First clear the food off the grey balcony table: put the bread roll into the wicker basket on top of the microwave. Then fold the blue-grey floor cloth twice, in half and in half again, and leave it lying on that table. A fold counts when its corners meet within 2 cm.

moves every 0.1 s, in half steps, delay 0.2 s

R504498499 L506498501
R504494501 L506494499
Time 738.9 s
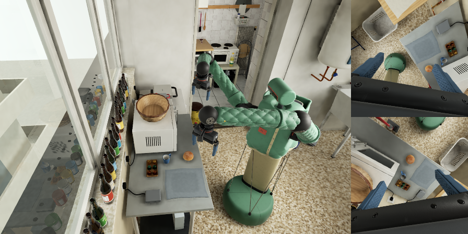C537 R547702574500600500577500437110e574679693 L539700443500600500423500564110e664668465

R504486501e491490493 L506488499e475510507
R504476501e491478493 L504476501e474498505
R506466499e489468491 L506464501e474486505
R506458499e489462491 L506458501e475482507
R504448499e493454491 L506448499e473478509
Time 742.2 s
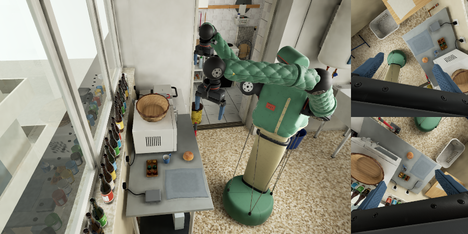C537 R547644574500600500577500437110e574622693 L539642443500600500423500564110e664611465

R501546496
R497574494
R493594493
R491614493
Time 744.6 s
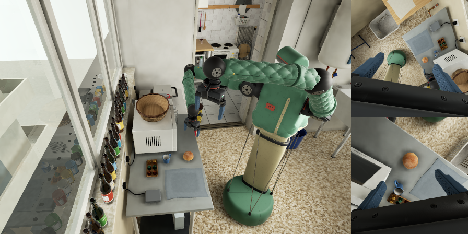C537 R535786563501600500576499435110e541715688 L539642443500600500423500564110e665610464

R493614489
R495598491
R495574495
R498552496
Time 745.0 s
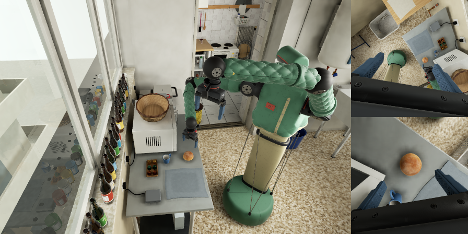C537 R532812561500600500576500435110e545738685 L539642443500600500423500564110e665610464

R500524500
hold
hold
hold
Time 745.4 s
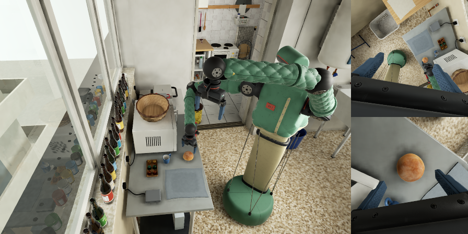C537 R532822561500600500576500435110e547743684 L539642443500600500423500564110e665610464

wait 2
R504494501
hold
R504494501
hold
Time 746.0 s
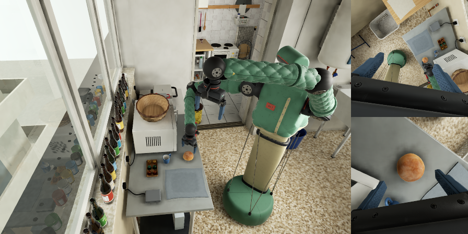C537 R532822561500600500576500435110e546743684 L539642443500600500423500564110e664610464

hold
R502498500
R502514500
R502534500
R504556499
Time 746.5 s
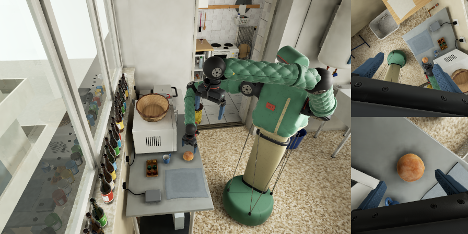C537 R532823561500600500576500435110e547744684 L539642443500600500423500564110e665610464

R502568498
R504568498
R502558498
R504542498
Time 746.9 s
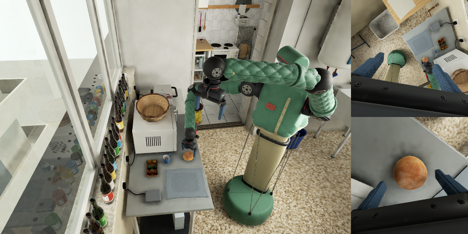C537 R532836560500600500576500435110e550752682 L539642443500600500423500564110e664610464

R504528499
R504512501
R502502502
hold
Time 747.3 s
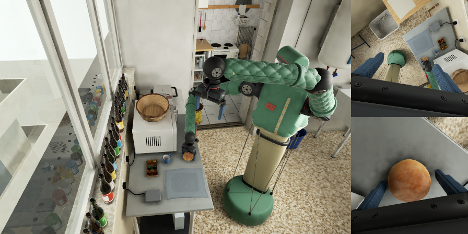C537 R532843560500600500576500435110e551757681 L539642443500600500423500564110e665610464

R502496500500500500495
hold
hold
R502496502500500500495
hold
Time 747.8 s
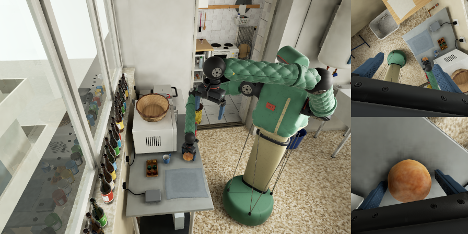C537 R532843560500600500576500435105e551757681 L539642443500600500423500564110e664610464

R502496502500500500495
hold
R502498500500500502495
hold
